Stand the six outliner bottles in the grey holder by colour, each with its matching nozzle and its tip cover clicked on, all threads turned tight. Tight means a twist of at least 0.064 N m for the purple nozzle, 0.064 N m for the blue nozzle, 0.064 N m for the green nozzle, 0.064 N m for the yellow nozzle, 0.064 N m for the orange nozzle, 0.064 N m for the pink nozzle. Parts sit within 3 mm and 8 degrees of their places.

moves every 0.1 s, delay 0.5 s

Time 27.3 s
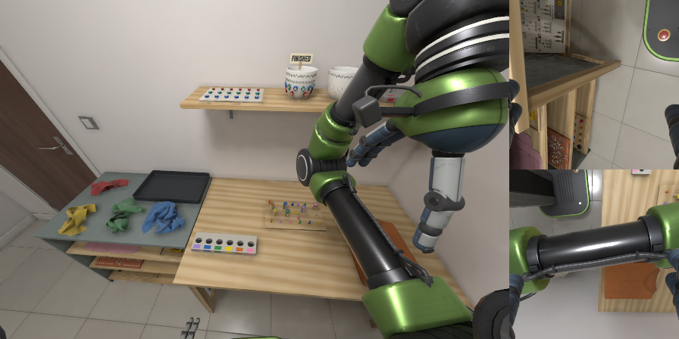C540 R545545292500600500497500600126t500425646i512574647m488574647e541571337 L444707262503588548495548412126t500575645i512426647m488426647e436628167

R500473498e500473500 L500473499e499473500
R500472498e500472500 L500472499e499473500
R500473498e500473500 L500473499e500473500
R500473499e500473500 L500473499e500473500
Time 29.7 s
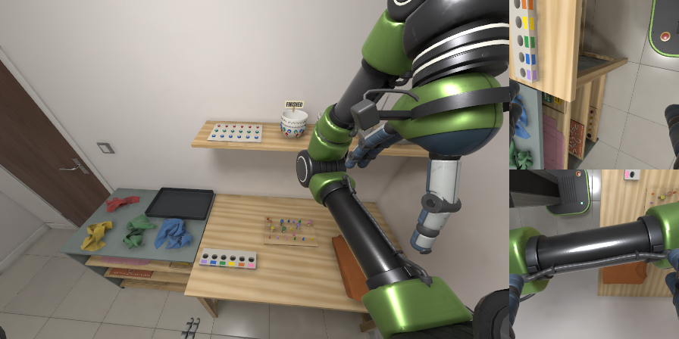C540 R545546292500600500497500600126t500425646i512574647m488574647e541572337 L444709262503588548495548412126t500575645i512426647m488426647e437628167

R503487471469500497500t500511500i500489500m500489500
R505479467458500497500t500510499i500490499m500490499
R506467467449500497500t500511500i500489500m500489500
R507456472442500497500t500511500i500489500m500489500 L501499499
R508446483439501497500t500512500i500488500m500488500
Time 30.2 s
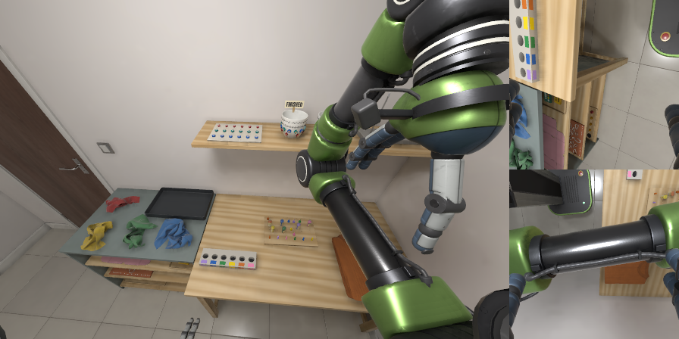C540 R545545290501600493497507600118t500432646i512567647m488567647e541573337 L444709262503588548495548412126t500575645i512426647m488426647e438628167

R509440495437502497500t500511500i500489500m500489500
R509437511437503498500t500511500i500489500m500489500
R511437524437504499500t500511500i500488500m500488500
R513441539438505500500t500512500i500488500m500488500
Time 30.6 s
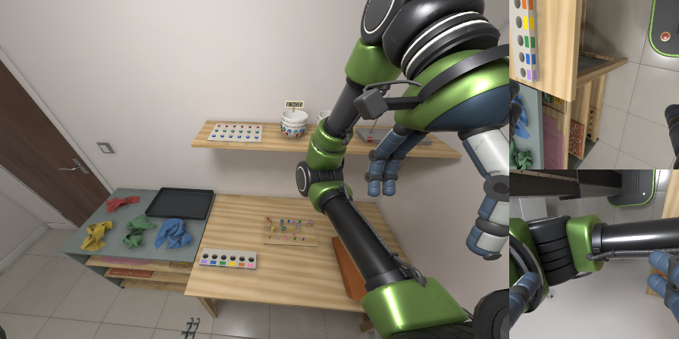C540 R547537279504584446498554584091t500445646i512553647m488553647e543584336 L444709262503588548495548412126t500575645i512426647m488426647e437628167

R516447550439506501500t500512500i500488500m500488500
R520456562440507502500t500512500i500488500m500488500
R524466570441509503500t500504499i500497499m500497499
R529478577442510504500t500513496i500490497m500490497
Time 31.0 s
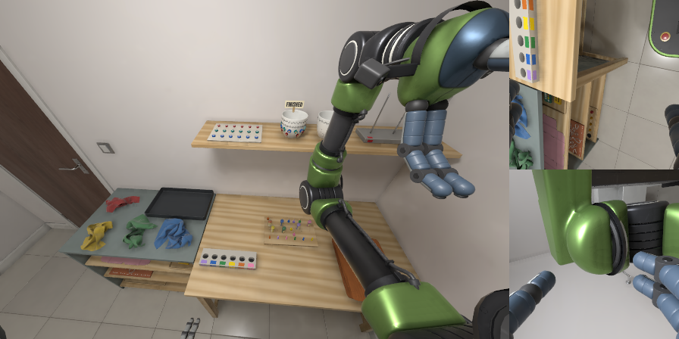C540 R549519278503540408500592540068t500457646i512542647m488542647e547596333 L444708261503588548495548412126t500575645i512426647m488426647e437628167

R534490582443510505500t500503499i500498499m500498499
R541504583445511507500t500512497i500491498m500491498
R546517583446511508500t500498502i500500502m500500502
R552530580448511509500t500504500i500497500m500497500
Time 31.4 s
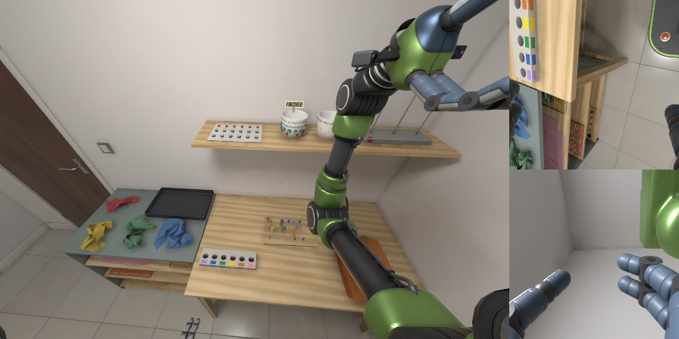C540 R554501293497476403499597476039t500471646i512528647m488528647e554613326 L444708261503588548495548412126t500575645i512426647m488426647e436628167

R556541576450511511500t500495502i500502501m500502501
R561551570452511512500t500497501
R564560564453512513500i500502501m500502501
R566568556455511514500
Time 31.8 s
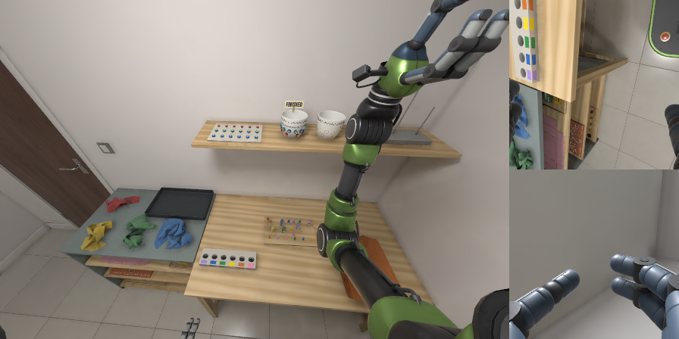C540 R566497324490420441486560421023t500481643i512521645m488521645e564632311 L444708261503588548495548412126t500575645i512426647m488426647e436628167

R566575549456511515500
R566582541458511517500
R564588533460511517500
R562593524461511517500
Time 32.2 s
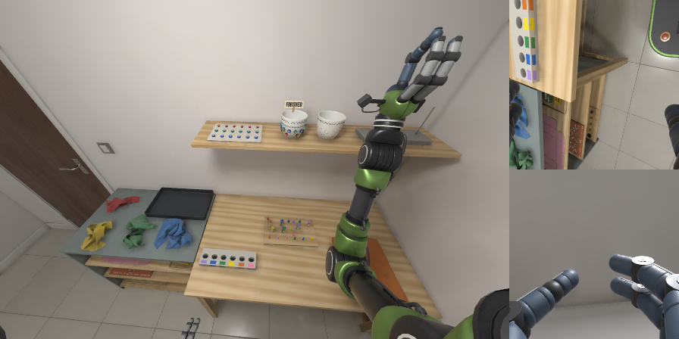C540 R582508346496401485473516405029t500477645i512522646m488522646e568641301 L444708262503588548495548412126t500575645i512426647m488426647e436628167

R560597517462511517500
R558600509462511516500
R555602501461512515500
R552604493461512513500
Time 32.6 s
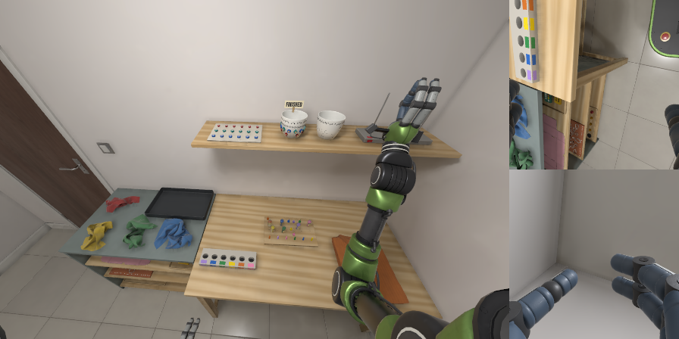C540 R604532363513406531463466413030t500476645i512523647m488523647e571649288 L444708262503588548495548412126t500575645i512426647m488426647e436628167

R548605486461513512500
R544607478460512511500
R541607472460511510500
R538607466459510509500
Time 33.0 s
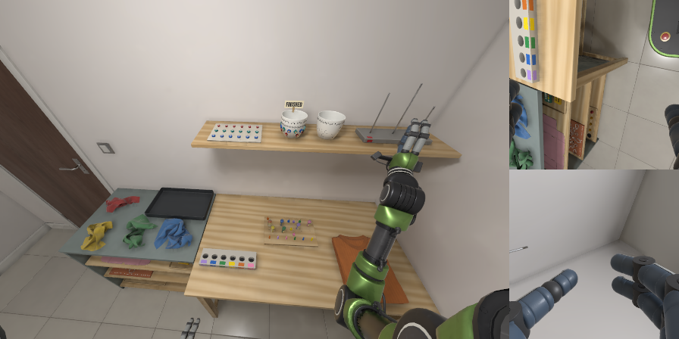C540 R624564370534430563464429440030t500476645i512523647m488523647e571655276 L444708262503588548495548412126t500575645i512426647m488426647e436628167

R535606461459508508500
R531605455459506507500
R528605452458504507500
R524604448457502508500
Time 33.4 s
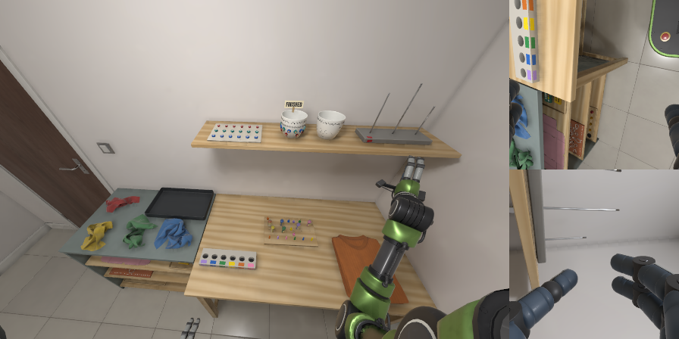C540 R641603365552472581470406486030t500476645i512523647m488523647e569658265 L444708262503588548495548412126t500575645i512426647m488426647e436628167

R520602446457500509500
R515601443456497511500
R509599441456495513500
R502597440456492516500
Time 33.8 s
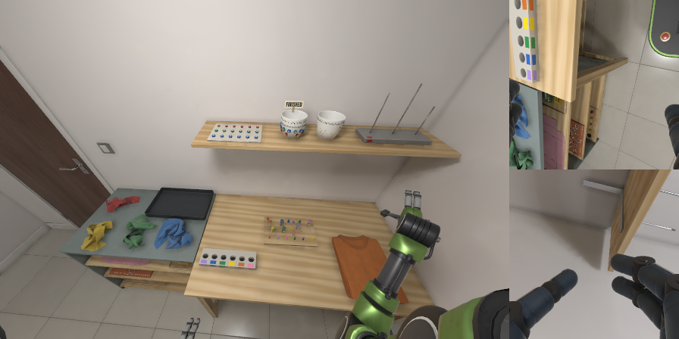C540 R652638352558513580478407531030t500476645i512523647m488523647e567660259 L444708262503588548495548412126t500575645i512426647m488426647e436628168

R495594439456490519500
R488591439456488523500
R481586442457486526500
R477576449461486527500
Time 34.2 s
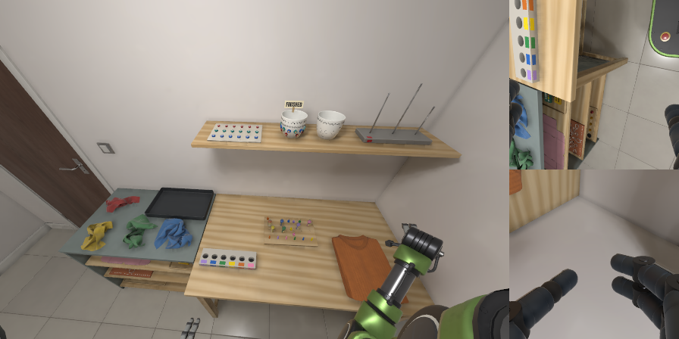C540 R657667337554549568485426565030t500476645i512523647m488523647e566661257 L444708262503588548495548412126t500575645i512426647m488426647e436628168

R476565458467487525500 L499500500
R479549469475490520500
R484535478483493515500
R490520487490496509500
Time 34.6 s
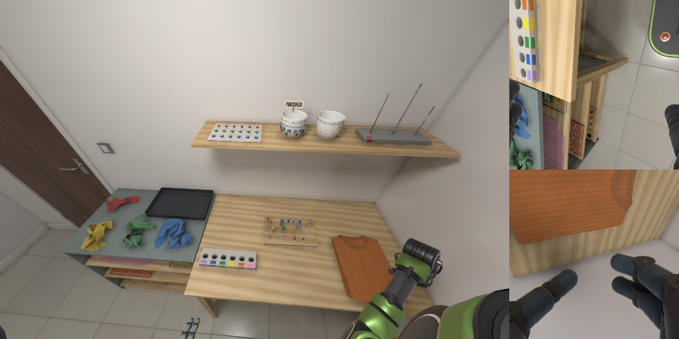C540 R655698317534585541487461591030t500476645i512523647m488523647e568660257 L444708262503588548495548412126t500575645i512426647m488426647e436628168

hold
hold
hold
hold
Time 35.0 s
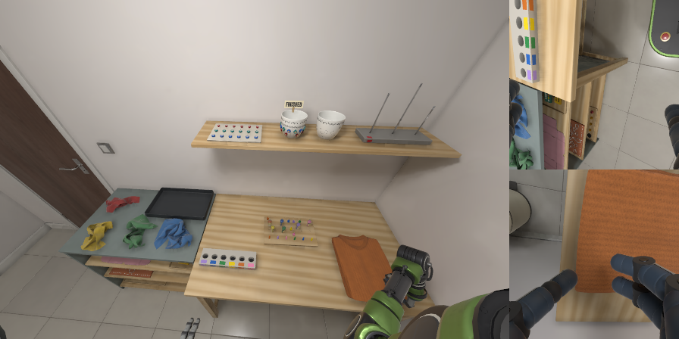C540 R647720303503600509480492598030t500476645i512523647m488523647e574658261 L444708262503588548495548412126t500575645i512426647m488426647e436628167

R499500500
B502499507
B505497518
B509495531
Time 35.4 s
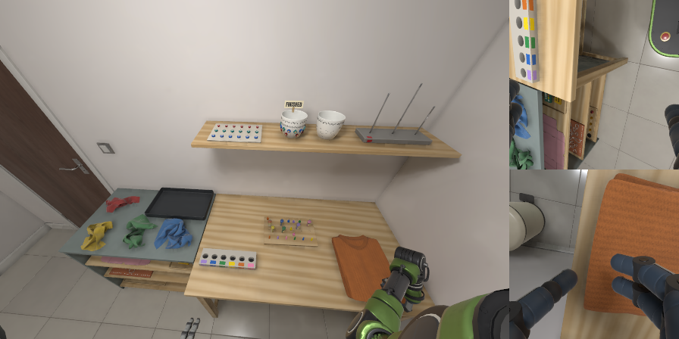C540 R646723301499600505479495598030t500476645i512523647m488523647e576658262 L444708262503588548495548412126t500575645i512426647m488426647e437628168

B513494543
B517493554
B520492563
B521490570
B523490575
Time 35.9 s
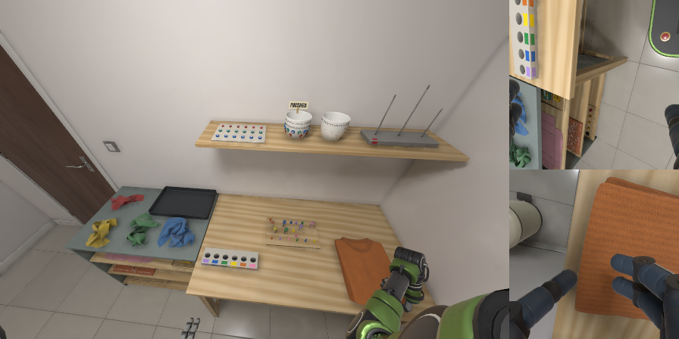C540 R646723302499600505479495598030t500476645i512523647m488523647e576658263 L444708262503588548495548413126t500575645i512426647m488426647e437628169

B524490578
B524490578
B522490575
B521491570
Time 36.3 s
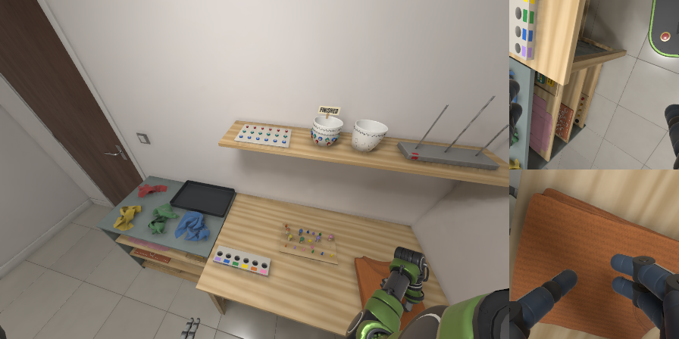C540 R646723301499600505479495598030t500476645i512523647m488523647e575658262 L444708262503588548495548412126t500575645i512426647m488426647e437628168

B519492564
B517493555
B513494545
B509495533
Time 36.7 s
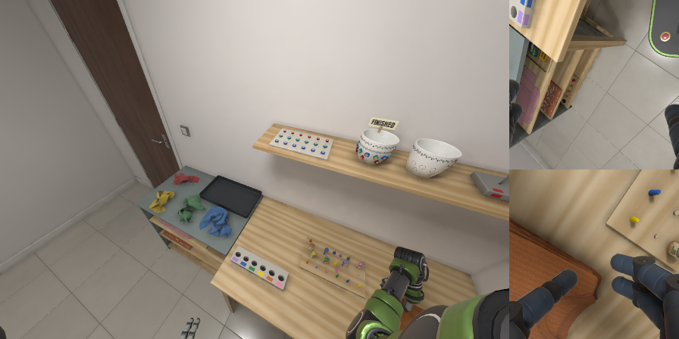C540 R646723301499600504479495598030t500476645i512523647m488523647e576658259 L444708262503588548495548412126t500575645i512426647m488426647e434628168

B505497520
hold
hold
hold
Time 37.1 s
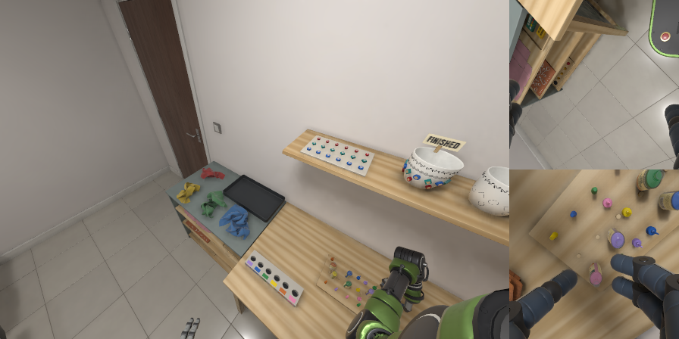C540 R646723301499600504479496598030t500476645i512523647m488523647e576658260 L444708261503588548495548412126t500575645i512426647m488426647e435628167

hold
hold
hold
R501508499
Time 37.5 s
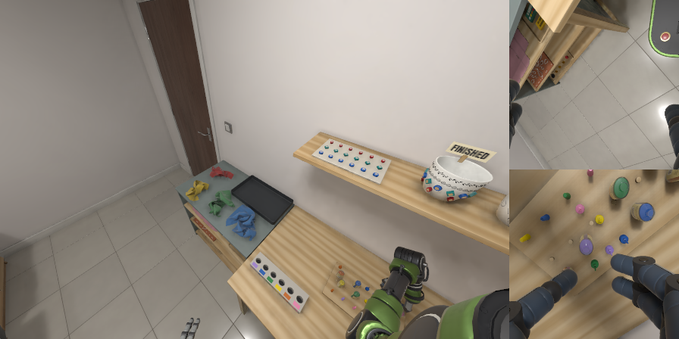C540 R646723301499600504479496598030t500476645i512523647m488523647e575658262 L444708261503588548495548412126t500575645i512426647m488426647e436628167

R503518497
R504533495500501500500
R504542494
R503543495500502500500
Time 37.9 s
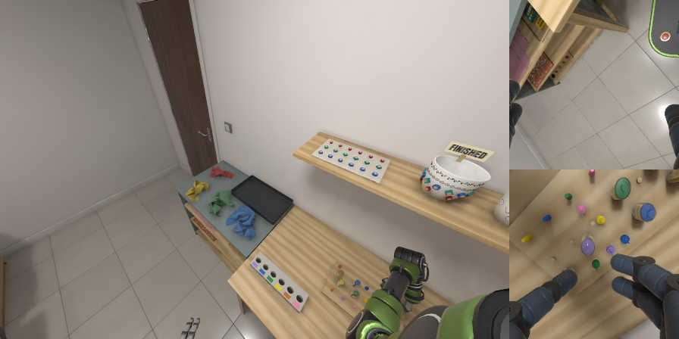C540 R646723301499600505479495598030t500476645i512523647m488523647e576658262 L444708262503588548495548412126t500575645i512426647m488426647e437628167

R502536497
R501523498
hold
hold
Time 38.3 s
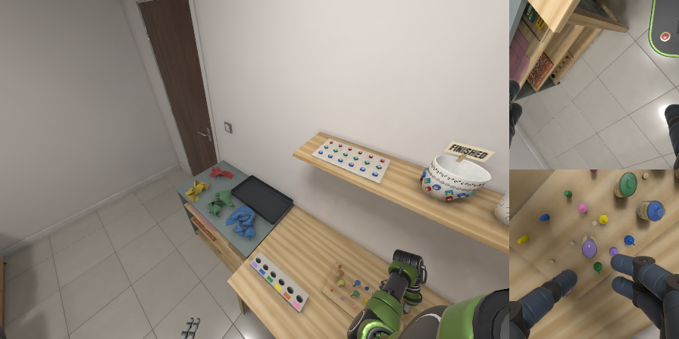C540 R647730300499600504479495598030t500476645i512523647m488523647e577657263 L444708262503588548495548412126t500575645i512426647m488426647e437628168

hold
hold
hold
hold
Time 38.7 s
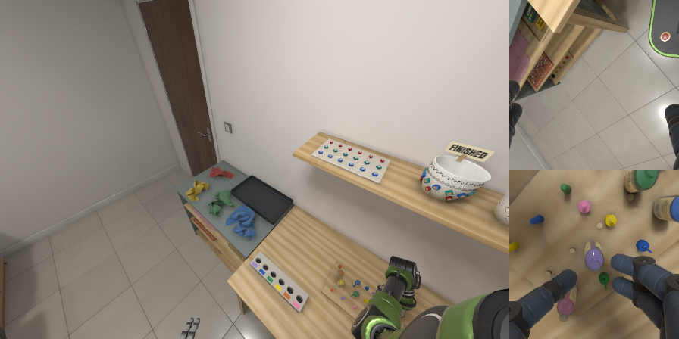C540 R648741299499600504480495598030t500476645i512523647m488523647e580656265 L444708262503588548495548412126t500575645i512426647m488426647e436628167

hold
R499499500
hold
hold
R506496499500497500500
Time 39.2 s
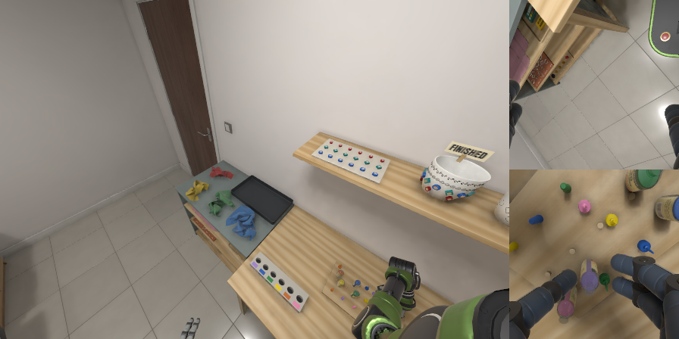C540 R648741299499600504480495598030t500476645i512523647m488523647e580656265 L444708262503588548495548412126t500575645i512426647m488426647e437628168

R514494498500494500500
R520496497500492500500
R521501497500492500500
R515503498500494500500
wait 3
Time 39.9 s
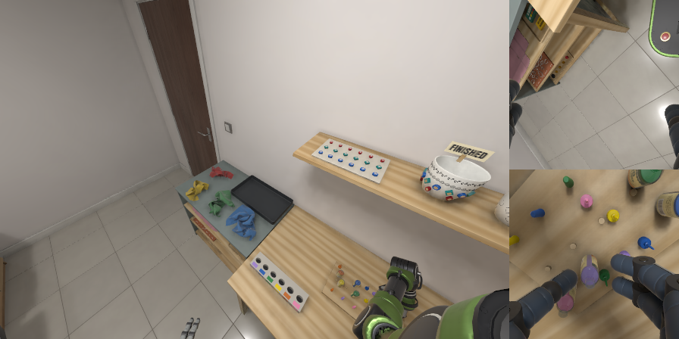C540 R650740299499600504477495597030t500476645i512523647m488523647e581656265 L444708262503588548495548412126t500575645i512426647m488426647e437628168

hold
R500508499
R500517499
R500523499
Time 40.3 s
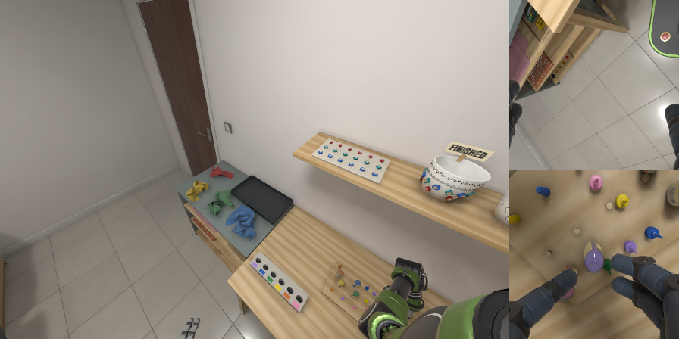C540 R655741298498600504471495596030t500476645i512523647m488523647e584654266 L444708262503588548495548412126t500575645i512426647m488426647e436628167

R500523499
R500520500
R499515500
R499509500
hold
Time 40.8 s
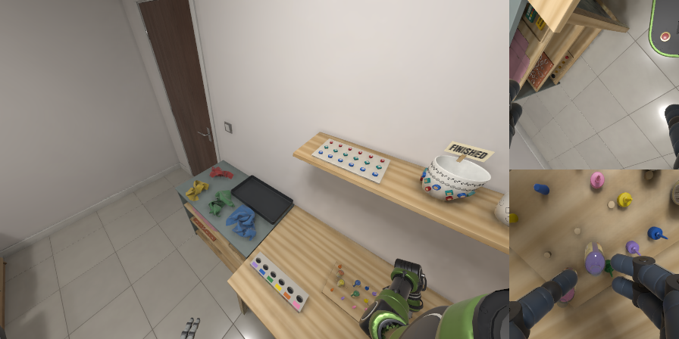C540 R655745298498600504471496596030t500476645i512523647m488523647e587653268 L444708262503588548495548412126t500575645i512426647m488426647e437628168

R499501499
hold
hold
Rt500505500i500495500m500495500
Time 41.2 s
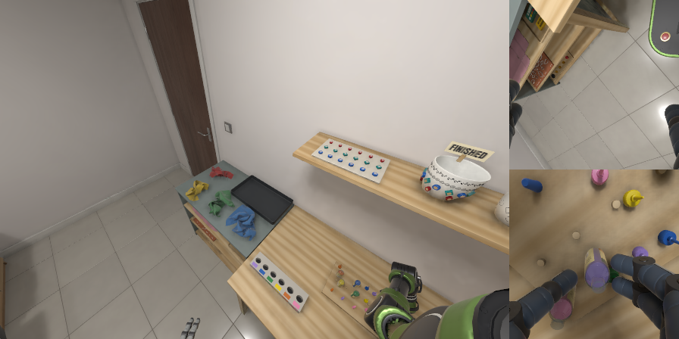C540 R655751298498600504471495596030t500476645i512523647m488523647e590651270 L444708262503588548495548412126t500575645i512426647m488426647e436628167

R499500500
R499501500t500505500i500495500m500495500
Rt500505500i500495500m500495500
Rt500505500i500495500m500495500
R500498500t500501500i500499500m500499500
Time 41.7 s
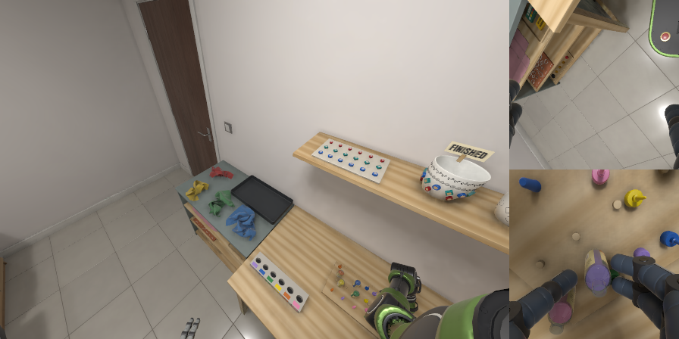C540 R655751298498600504471495596030t500476645i512523647m488523647e590650270 L444708262503588548495548412126t500575645i512426647m488426647e437628167

R499491499t500504498i500496498m500496498
R498482500500499500500t500509496i500492497m500492497
R493469502500497500500t500513494i500490496m500490496
R484458505500493500500t500512495
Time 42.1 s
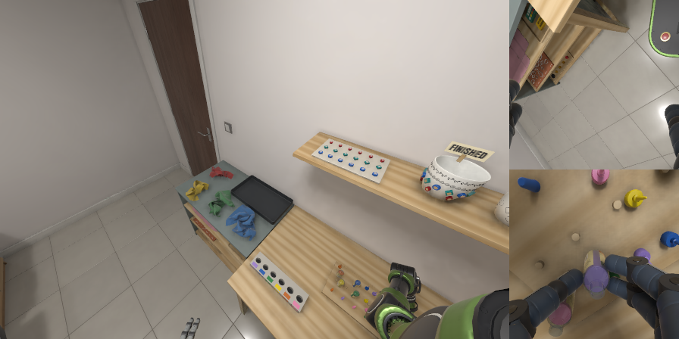C540 R655752298498600504471495596019t500482646i512518647m488518647e590650270 L444708262503588548495548412126t500575645i512426647m488426647e437628167

R464455511500486500500m500490497
R444459518500479500500m500489496
R428471523500474500500i500490497
R419483527500470500500
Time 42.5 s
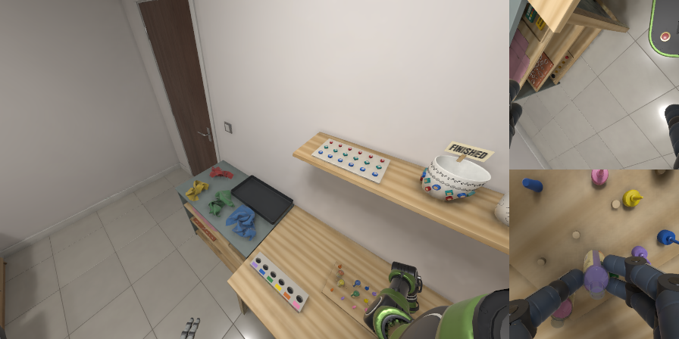C540 R655749298498600504470495595017t500483645i512517646m488517647e589651269 L444708262503588548495548412126t500575645i512426647m488426647e436628167

R415494528500466500500
R415501529500464500500
R415505529500462500500
R415506529500460501500
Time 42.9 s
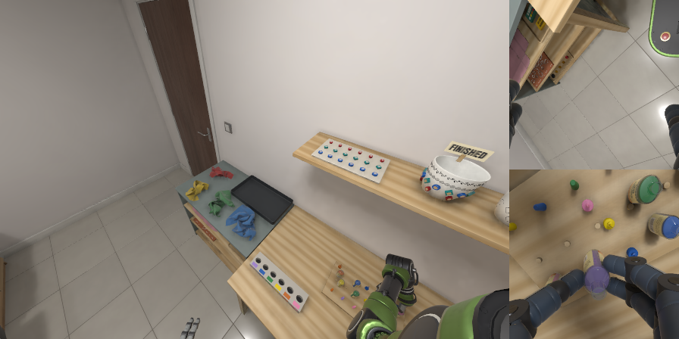C540 R641735304498600504453496588016t500484644i512516646m488517646e571659261 L444708262503588548495548412126t500575645i512426647m488426647e436628168

R414507529500459501500
R414507529500458501500
R414508529500457501500
R414508529501457501500
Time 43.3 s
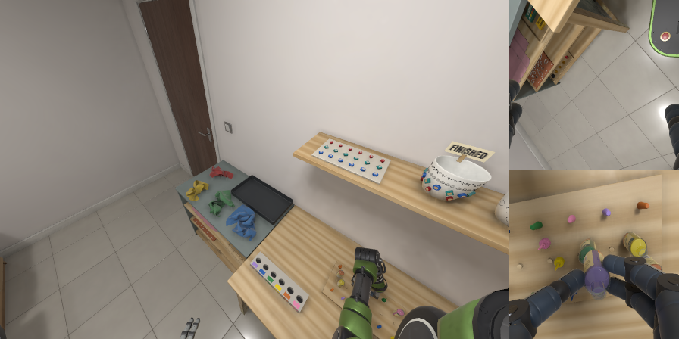C540 R619733312498600503427497569016t500484644i512516647m488517646e560662254 L444708262503588548495548412126t500575645i512426647m488426647e437628168

R414508529501457502500
R413508529500457502500
R413508529500458501500
R413508530500459501500
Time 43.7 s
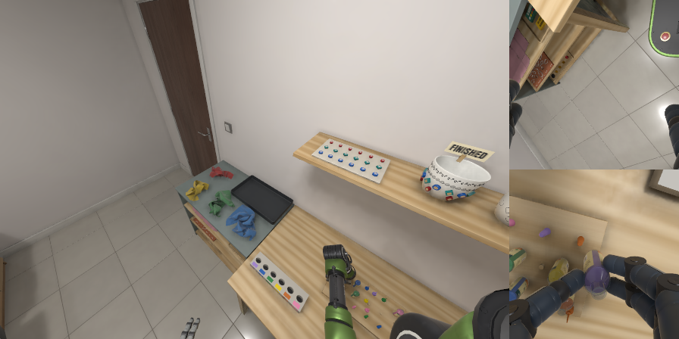C540 R589736322497600500403497525016t500484644i512516647m488517646e553662245 L444708262503588548495548412126t500575645i512426647m488426647e437628168

R413507530501461501500
R413507530500462502500
R413507529500464502500
R414508529500466501500
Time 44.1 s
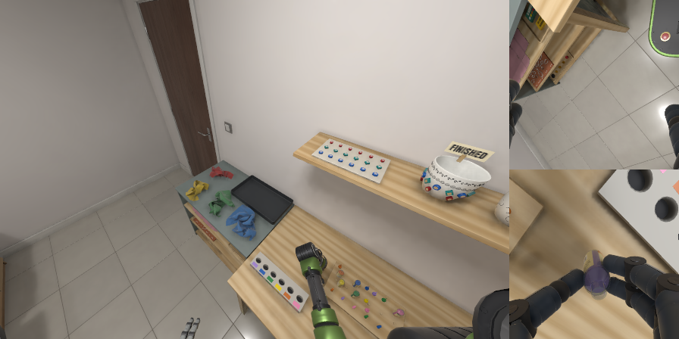C540 R562738332497600498402496479016t500484644i512516647m488517646e553662245 L444708262503588548495548412126t500575645i512426647m488426647e437628168

R417508527500470501500
R423508525501474501500
R437508520500481502500
R453508515500487501500
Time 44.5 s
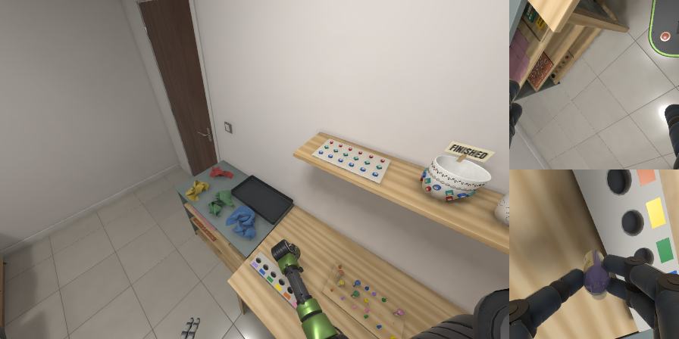C540 R539740340498600497416496445016t500484644i512516647m488517646e551662251 L444708262503588548495548412126t500575645i512426647m488426647e437628168

R471505509500493501500
hold
hold
R499500500501499501500
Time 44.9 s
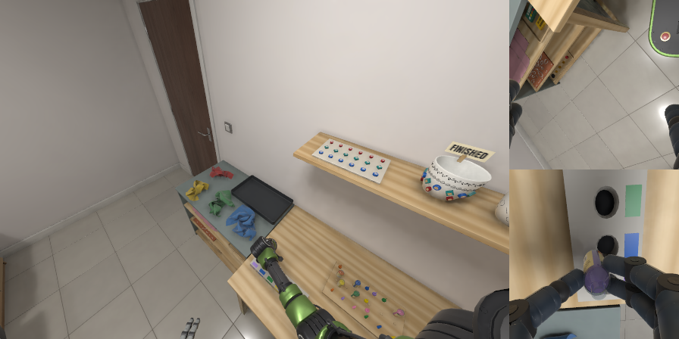C540 R514743349499600496438496422016t500484644i512516647m488517646e543660263 L444708262503588548495548412126t500575645i512426647m488426647e437628167

hold
hold
hold
hold
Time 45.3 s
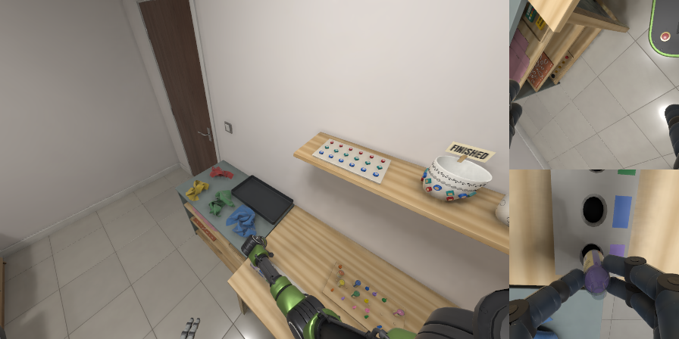C540 R505745352498600496445496417016t500484644i512516647m488517646e537657270 L444708262503588548495548412126t500575645i512426647m488426647e437628167

hold
hold
R502499499
hold
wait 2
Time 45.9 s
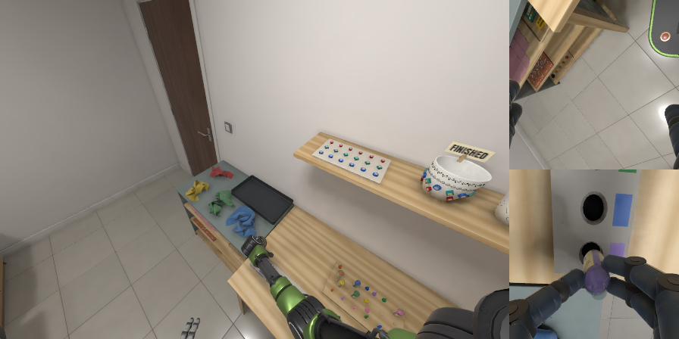C540 R504745352498600496445496416016t500484644i512516647m488517646e537657270 L444708262503588548495548412126t500575645i512426647m488426647e437628167

Rt500510497i500490496
hold
hold
R501506500500495500500
R502512500500491500500
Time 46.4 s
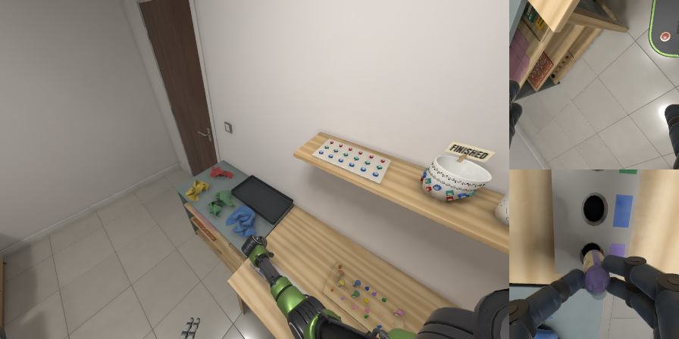C540 R505745352498600496445496416016t500484644i512516647m488517646e537657270 L444708262503588548495548412126t500575645i512426647m488426647e437628167

R502517500500490500500
R502517500500492500500
R501516500500495500500
R501513499
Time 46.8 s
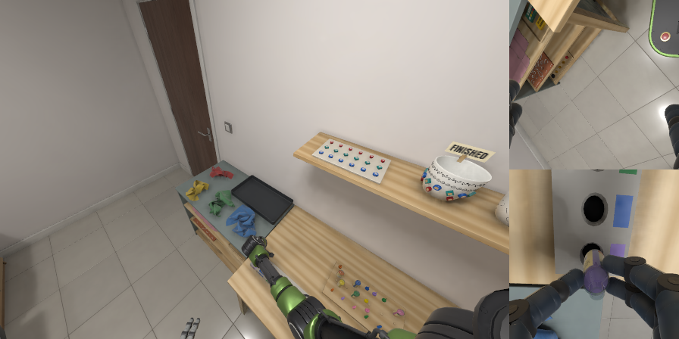C540 R505745352498600496446496416016t500483645i512516646m488516646e537657270 L444708262503588548495548412126t500575645i512426647m488426647e437628167

hold
R501504499
hold
hold
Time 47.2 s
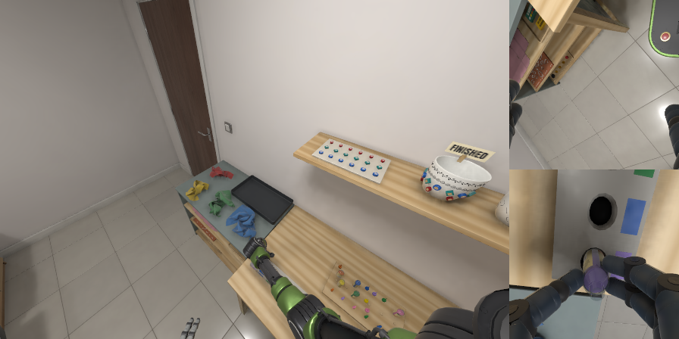C540 R505750352498600496454496412016t500483645i512516646m488516646e537657271 L444708262503588548495548412126t500575645i512426647m488426647e437628167

R500502500
hold
Rt500509497i500493498m500493498
Rt500503499i500498499m500497499
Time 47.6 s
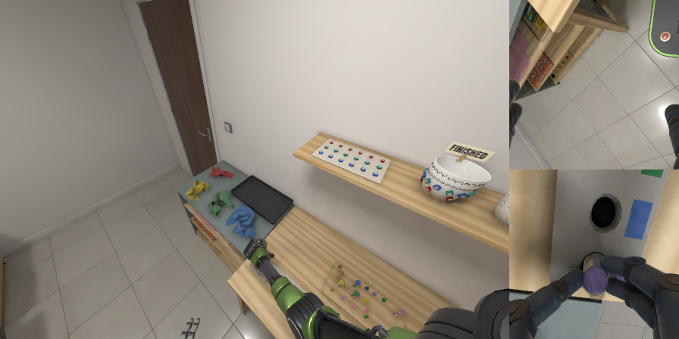C540 R505752353498600496455496411016t500483645i512516646m488516646e536656272 L444708262503588548495548412126t500575645i512426647m488426647e437628168

R500501499t500499500i500501500m500501500
R500500499t500498500i500502500m500502500
R500497499t500497500i500503500m500503500
R501486499t500496500i500504500m500504500
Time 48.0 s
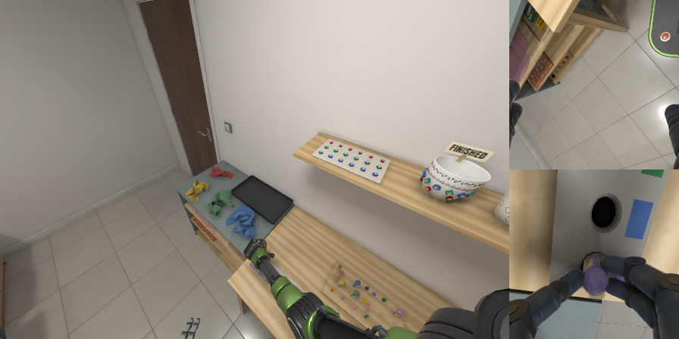C540 R505752353498600496455496411016t500483645i512516646m488516646e536656273 L444708262503588548495548412126t500575645i512426647m488426647e437628168

R503472499500501500500t500495500i500505500m500504500
R513456496500508500500
R527448493500517500500t500498500m500502500
R550459487500526500500
R571477483500533500500
R585493479499539500500
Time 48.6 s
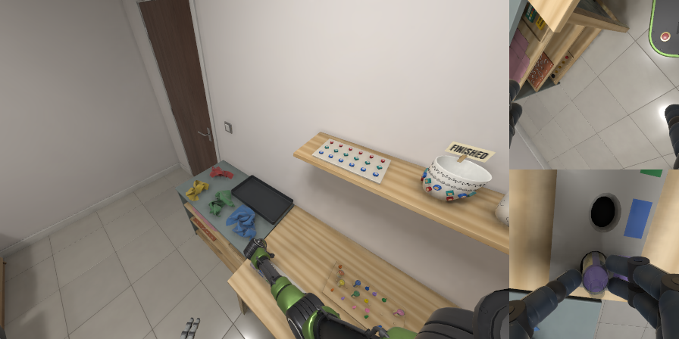C540 R505750352498600496455496411024t500479645i512520646m488520646e538657270 L444708262503588548495548412126t500575645i512426647m488426647e437628167

R592501477499544500500
R594504477499547500500
R594504476500550499500
R594504476500551499500
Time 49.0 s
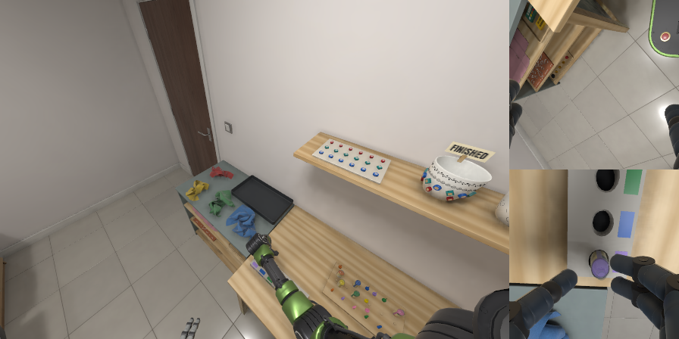C540 R514736350497600497439496421030t500476645i512523646m488523646e544660262 L444708262503588548495548412126t500575645i512426647m488426647e437628167

R594504476500552498500
R594505476499553498500
R594505476499553499500
R594505476499552499500
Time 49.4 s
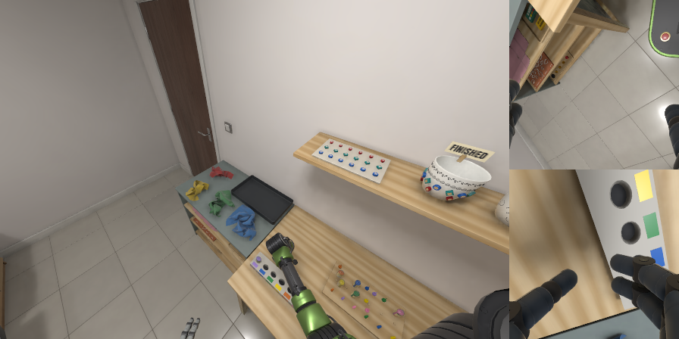C540 R539736344495600498413495451030t500476645i512523646m488523646e549662256 L444708262503588548495548412126t500575645i512426647m488426647e437628167

R594504477499550499500
R594504476499547498500
R593504476499545498500
R590504477499540499500
